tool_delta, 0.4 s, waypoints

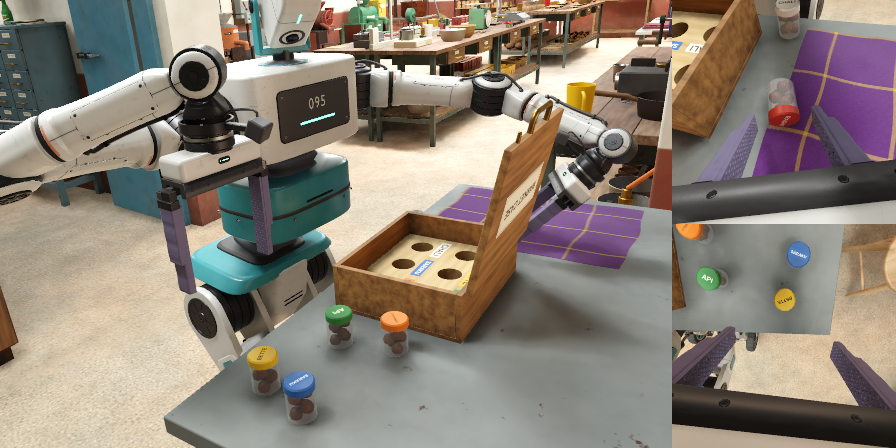R -172 341 708, 0 100 0, -64 0 -77, 128. L 352 500 1125, -70 70 14, 19 0 98, 73. Base. Camera 538, -2 38 92, 100 6 0

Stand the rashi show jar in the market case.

R500500500 L498500517500500500470 B500500500
